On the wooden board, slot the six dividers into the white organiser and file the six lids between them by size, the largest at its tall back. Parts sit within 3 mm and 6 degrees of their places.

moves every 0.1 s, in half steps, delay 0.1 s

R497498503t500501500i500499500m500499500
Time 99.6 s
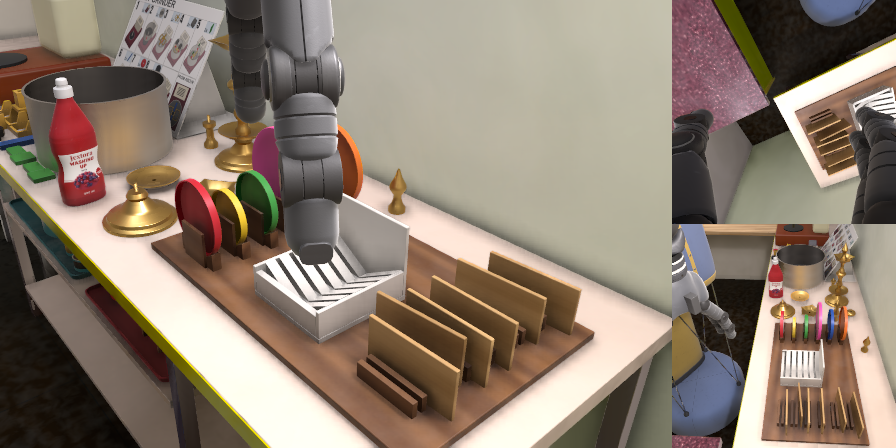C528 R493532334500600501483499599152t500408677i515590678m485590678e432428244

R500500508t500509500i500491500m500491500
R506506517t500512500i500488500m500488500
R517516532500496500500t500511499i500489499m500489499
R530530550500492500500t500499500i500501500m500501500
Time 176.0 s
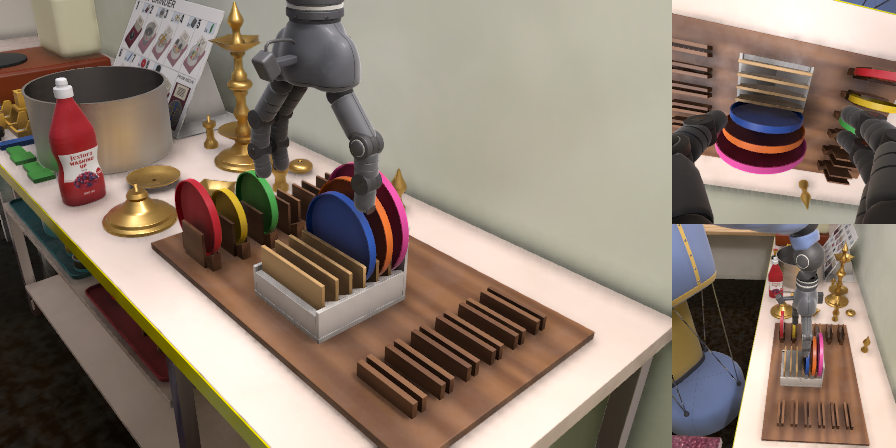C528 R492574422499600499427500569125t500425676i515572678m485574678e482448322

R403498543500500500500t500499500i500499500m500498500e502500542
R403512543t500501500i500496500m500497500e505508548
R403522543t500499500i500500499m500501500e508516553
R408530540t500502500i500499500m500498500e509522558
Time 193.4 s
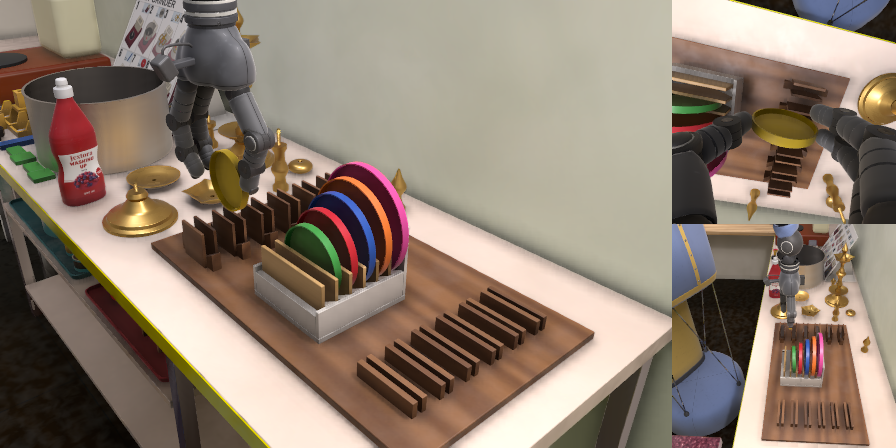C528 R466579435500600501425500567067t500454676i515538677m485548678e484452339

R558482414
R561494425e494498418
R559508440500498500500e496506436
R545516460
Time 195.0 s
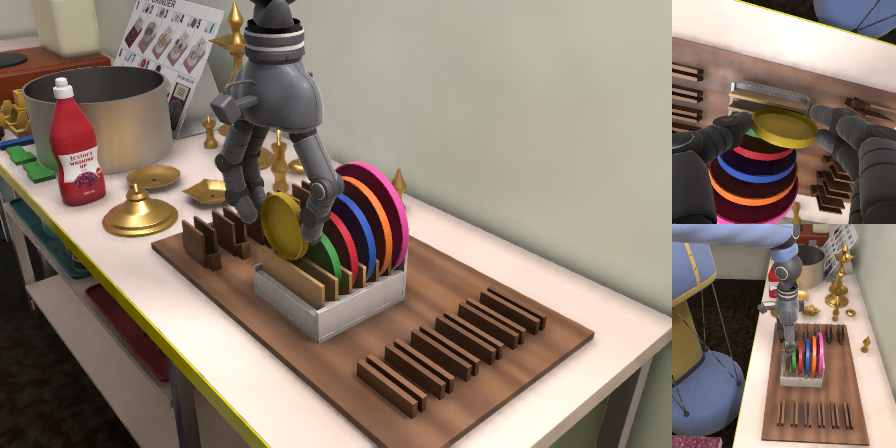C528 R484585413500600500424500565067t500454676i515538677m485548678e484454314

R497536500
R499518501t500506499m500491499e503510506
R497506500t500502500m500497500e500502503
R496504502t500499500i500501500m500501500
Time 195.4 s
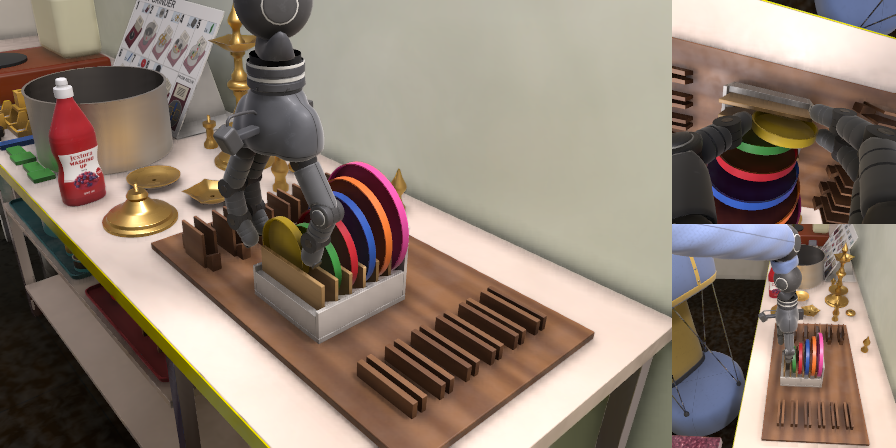C528 R484592412500600500424500565067t500454676i515538677m485548678e486459315

Rt500498500i500503500m500502500
Rt500497500i500504500m500503500
Rt500496500i500505500m500504500
Rt500492500i500514500m500508500
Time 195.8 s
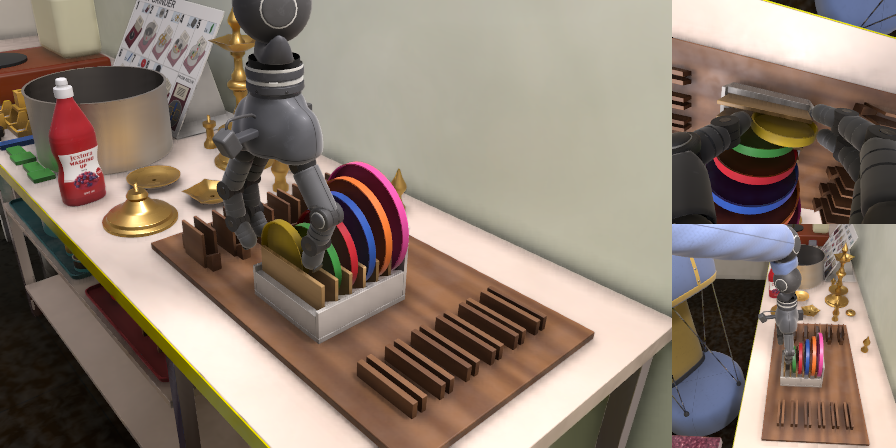C528 R484592413500600500424500565072t500451676i515541677m485551678e486459315

Rm500504500
R500498500m500501500
R503498494i500504500
R507496490
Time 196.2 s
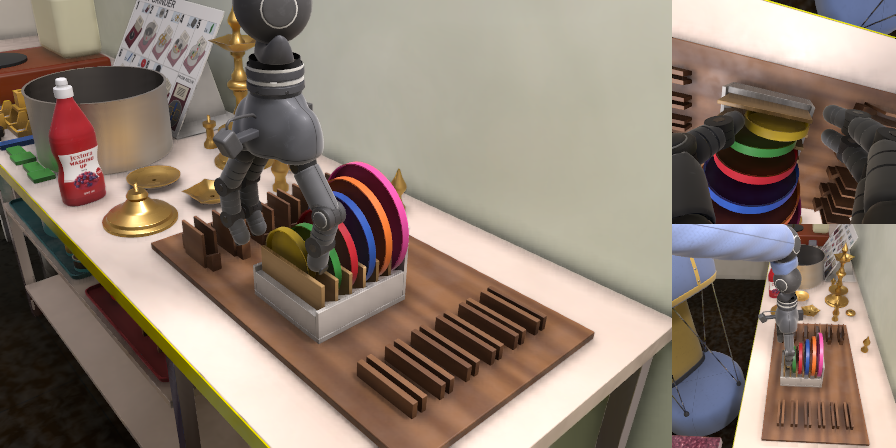C528 R485592412500600500424500565088t500444676i515553677m485556678e486459315

R508490486
R507484487
R504478493
R501466499
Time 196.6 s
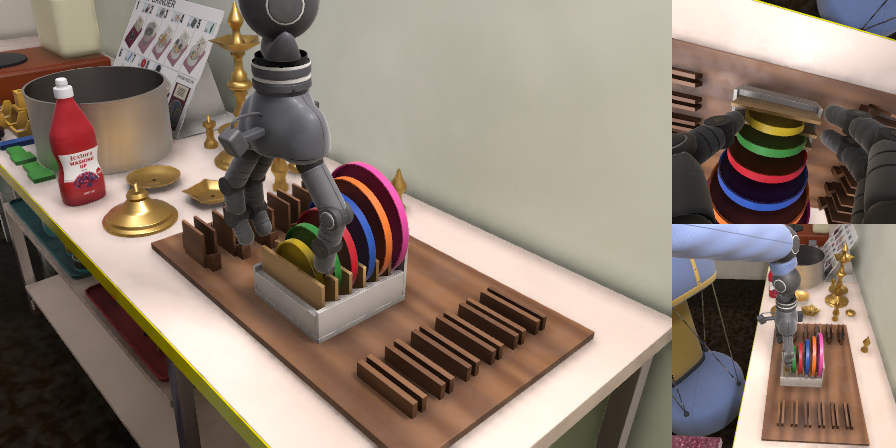C528 R486590409500600500424500565088t500444676i515554678m485555678e485458312

R500446500
R499426501e480456489
R497412500e475446488
R499406501e474448487
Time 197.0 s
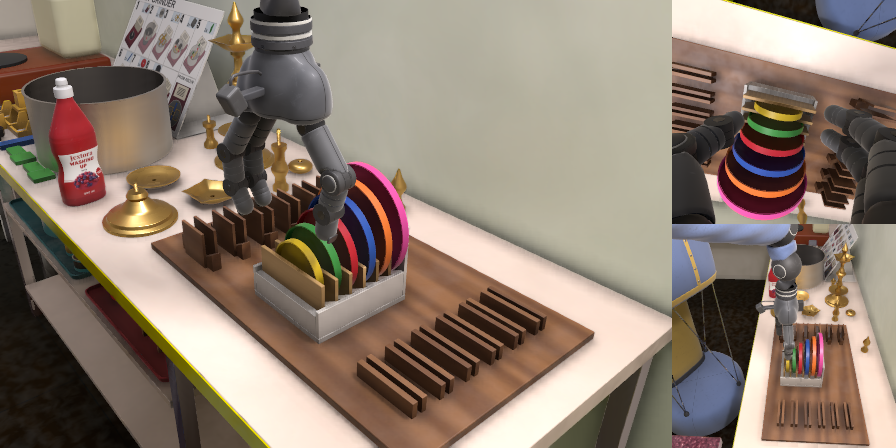C528 R487578409500600500424500565088t500444676i515554678m485555678e482452309

R499416501e477456490
R499436501
R497456503
R499474501
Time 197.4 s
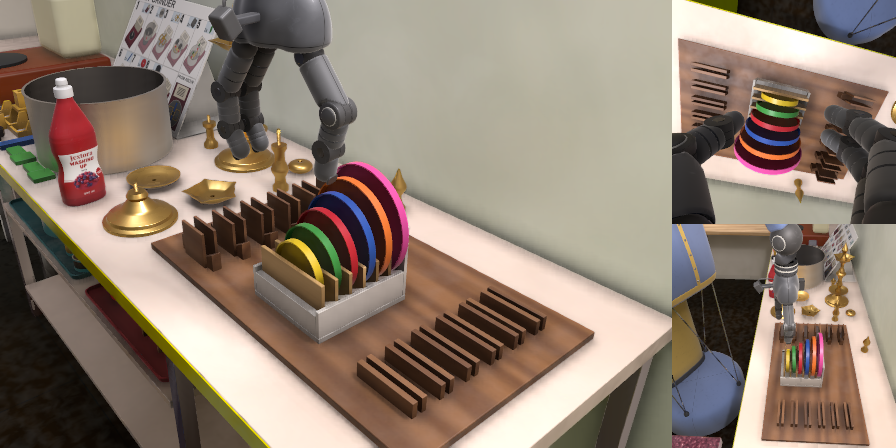C528 R487562409500600501424500565089t500444676i515554678m485555678e477441307

R499488501
hold
hold
hold
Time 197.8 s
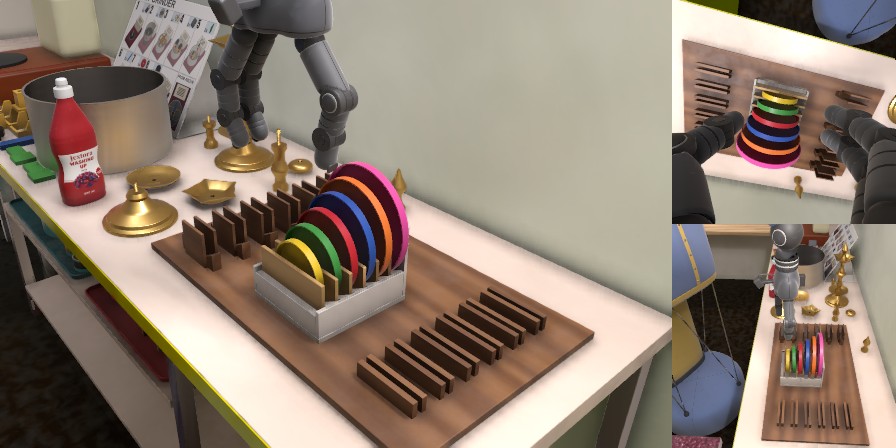C528 R487560409500600500424500565089t500444676i515554678m485555678e476440306

hold
hold
hold
hold
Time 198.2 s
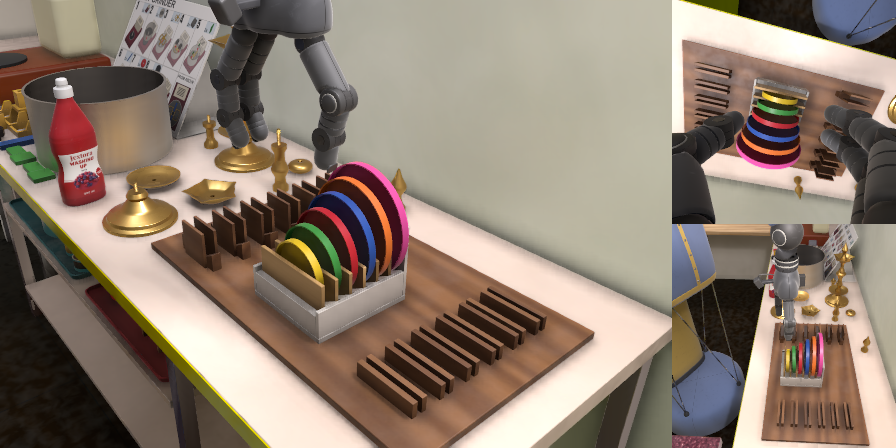C528 R487560409500600500424500565089t500444676i515554678m485555678e476440306

hold
hold
hold
hold
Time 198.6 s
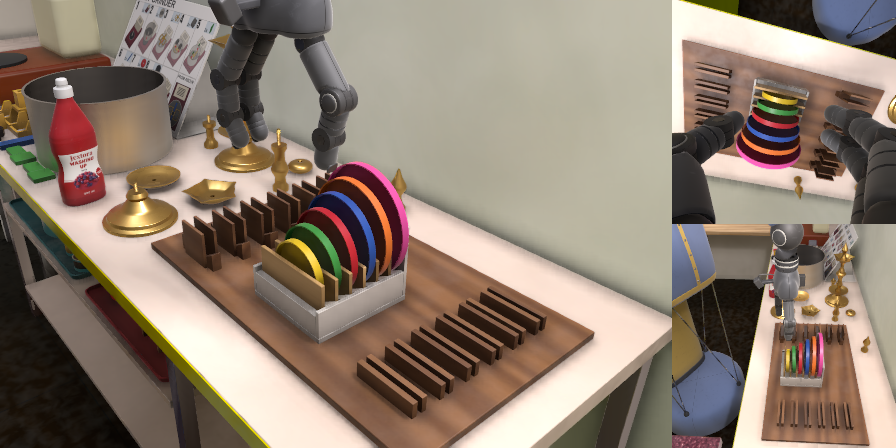C528 R487560409500600500424500565089t500444676i515554678m485555678e476440306

done
